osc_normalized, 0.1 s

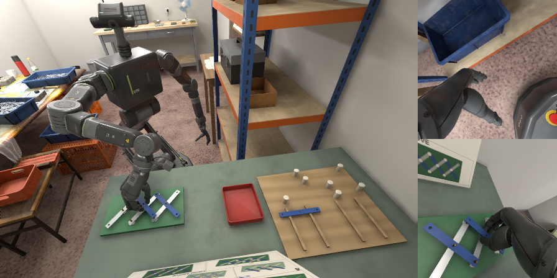R 597 -406 887, 0 0 -100, 9 -100 0, 12, tips 16 32 125, 21 60 126, 4 58 126, -12 55 122, -27 55 109. L 103 400 347, -26 -48 -84, -57 -62 54, 96, tips 15 12 123, 21 -106 124, 4 -106 125, -13 -107 122, -28 -104 102. Base. Camera 1028 -511 1472, -52 56 -65, 77 63 -6

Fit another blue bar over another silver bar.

[-0.006, 0.000, -0.011, 0.000, 0.000, 0.000, 1.00, 0.000, 0.000, 0.000, 0.000, 0.000, 0.000, 0.000, 0.000, 0.000, 0.000, 0.000, 0.000, 0.000, 0.000, 0.000, 0.000, 0.000, 0.000, 0.000, 0.000, 0.000, -1.00, 0.000, 0.000, 0.000, 0.000, 0.000, 0.000, 0.000, 0.000, 0.000, 0.000, 0.000, 0.000, 0.000, 0.000, 0.000, 0.000, 0.000, 0.000]
